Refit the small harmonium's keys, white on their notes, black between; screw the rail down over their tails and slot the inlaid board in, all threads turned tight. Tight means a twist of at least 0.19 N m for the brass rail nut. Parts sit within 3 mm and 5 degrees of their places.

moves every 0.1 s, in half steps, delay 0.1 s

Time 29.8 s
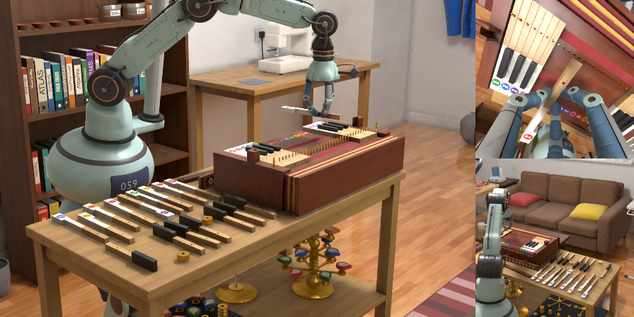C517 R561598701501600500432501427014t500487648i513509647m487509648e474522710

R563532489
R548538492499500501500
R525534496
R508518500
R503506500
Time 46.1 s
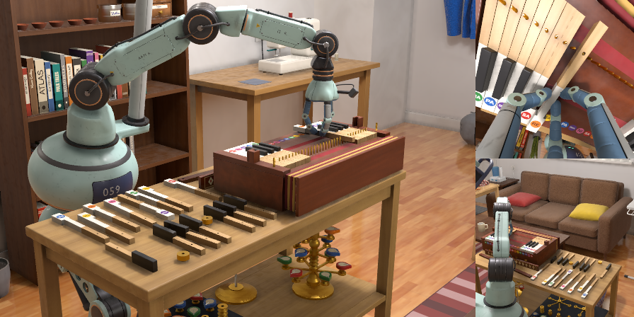C517 R559612703499600500431499427015t500486647i513509646m487510647e474536704

Rt500494500i508504499m492504499
Rt500497500i506504500m494504500
Rt500501500i502501501m498501501
Rt500504500i500499501m500499501
hold
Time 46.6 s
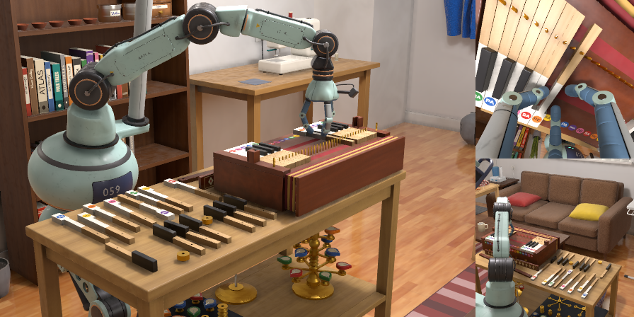C517 R559612703500600500431499427032t500482647i523515646m478515646e474536704

Rm501498500
hold
hold
R499480501t500493500i498498500m502499500
R494458497
R476436482
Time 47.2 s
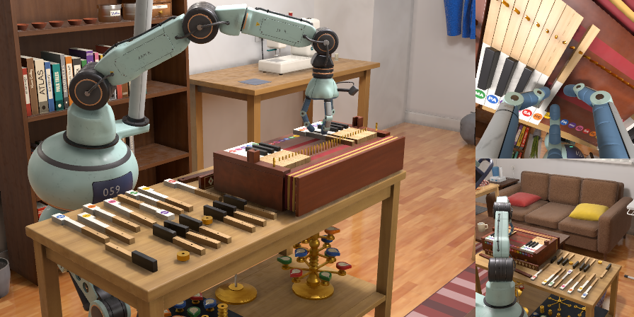C517 R559609703500600500431499427029t500481647i521512646m480512646e474535704

R452430460
R427450440
R409480427
R403500422
R403510422
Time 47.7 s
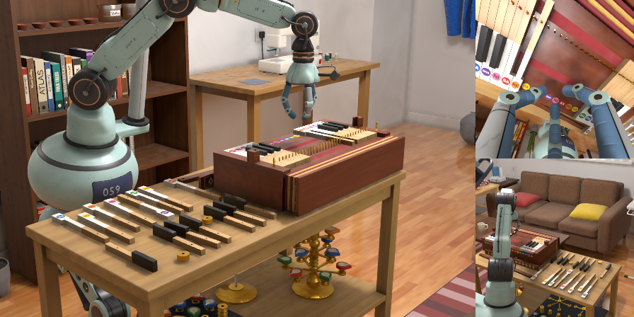C517 R539598687500600500431500427029t500478647i520511646m481512646e455514697

R403514422
R403514422
R402514421
R403512422
R405512423
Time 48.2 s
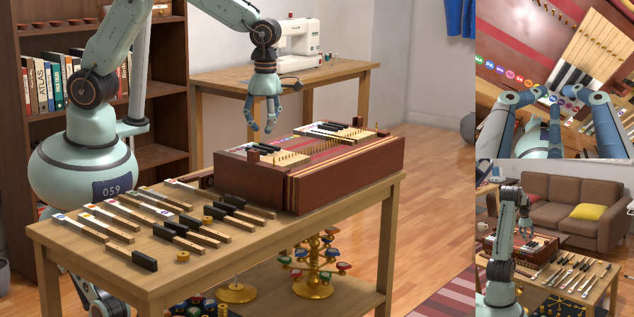C517 R515602667500600500431500427029t500478647i520511646m481512646e441504691

R405514423
R403514419
R403514419500500500500
R403514422
R405514423
